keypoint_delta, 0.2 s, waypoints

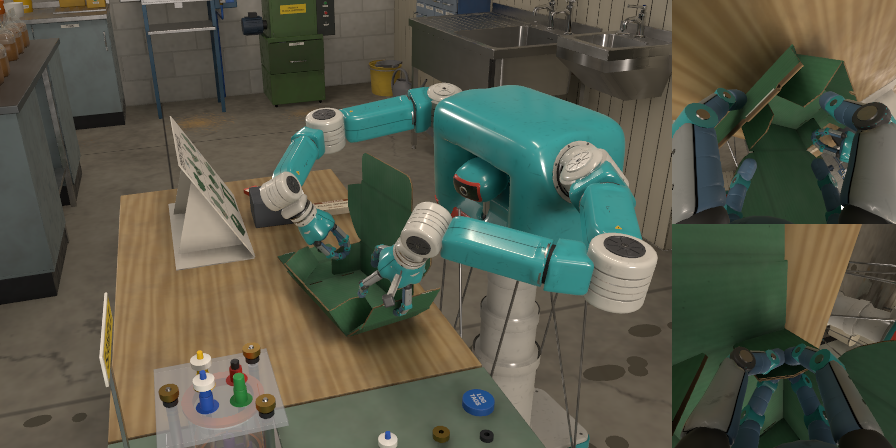R -10 717 1368, 60 79 15, 77 -51 -39, 1, tips 0 -7 121, 7 0 122, 0 7 122, -6 0 122. L 72 643 1085, -27 80 54, -90 0 -44, 86, tips 0 50 123, 51 0 123, 0 -50 123, -50 0 123. Base. Camera 777, -1 43 90, 100 3 0

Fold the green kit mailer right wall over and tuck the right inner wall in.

R503505500501498498494503501t501522483i461503455m501460453r538503455 L489484522498502495506502499t500500500i497500500m500500500r500500500 B500500500
